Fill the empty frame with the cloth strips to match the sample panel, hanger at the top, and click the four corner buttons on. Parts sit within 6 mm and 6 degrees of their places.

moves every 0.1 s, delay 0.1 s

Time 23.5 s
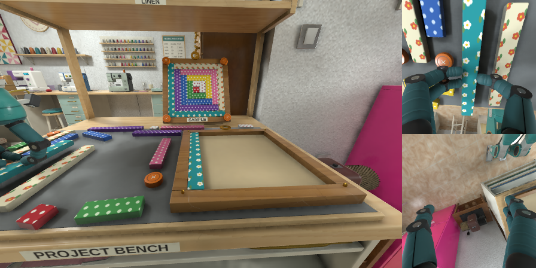C522 R614463242500600500405500532126t500425646i512574647m488574647e620433172 L411535309496600500600504500021t500521629i512482630m488482630e367440263 E518522

L547485510501517500500t500495498m500504499
L558491512500521499500i500505499
L562497511500523499500t500494497
L565500506500524499500i500505498m500505498e529514557
L565500500501524499500e535513554
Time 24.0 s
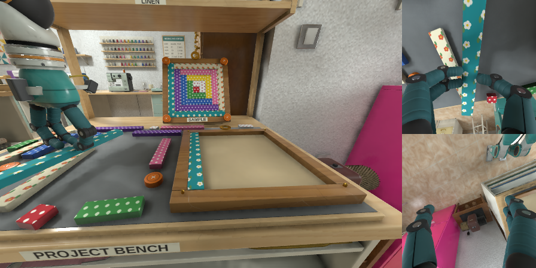C522 R614463242500600500405500532126t500425646i512574647m488574647e620433172 L442531313497600502592503461021t500521629i512482631m488482631e378447288 E518522

L564500493501523499500e540512550
L564500486500523498500e546511546
L562499481500524498500e549509541
L560500477500524499500e555510538
L561501481500523499500e561510533
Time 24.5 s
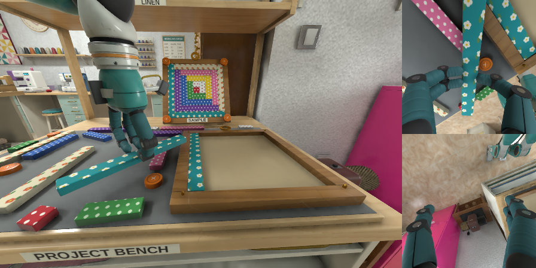C522 R614464242500600500405500532126t500425646i512574647m488574647e620433172 L477531305500600504566503425021t500521629i512483631m488482631e405453313 E518522

L563501488499523498500e563509526
L565499493499524498500
L564501494499524499500
L565500495500523498500
L563500496500523498500
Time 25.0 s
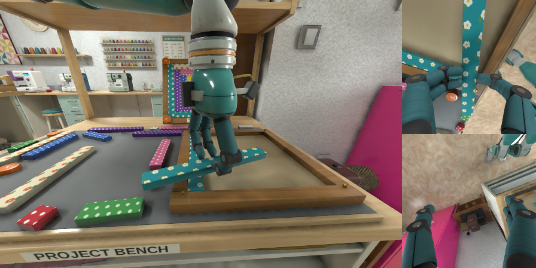C522 R614464242500600500405500532126t500425646i512574647m488574647e620433172 L512531300503600501526500404021t500521629i512483631m488482631e441458322 E518522

L551503497500519499500
L538506497500514499500e535505497
L521506499500508499500e519502498
L509504500500503499500
hold
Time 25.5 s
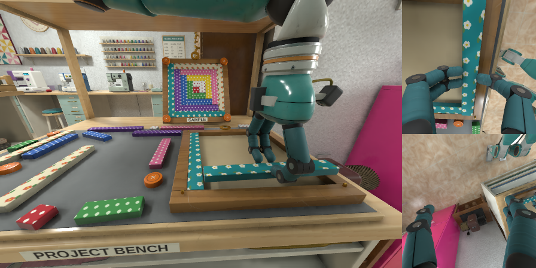C522 R614463242500600500405500532126t500425646i512574647m488574647e620433172 L530533298504600500504500400021t500521629i512483631m488482631e458460321 E518522

hold
L500500500
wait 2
L500502499
L500505499
L499506499
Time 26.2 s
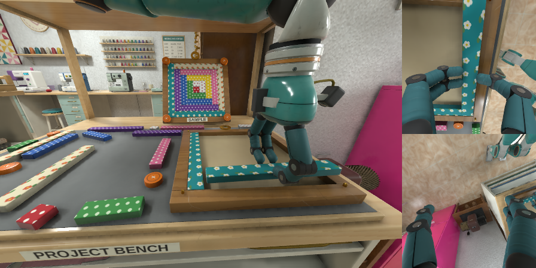C522 R614463242500600500405500532126t500425646i512574647m488574647e620433172 L530534298505600500504500400021t500521629i512483631m488482631e458461321 E518522

L499505500
L497503500
L495502500
L496502500500500502500
L499504500500500504500
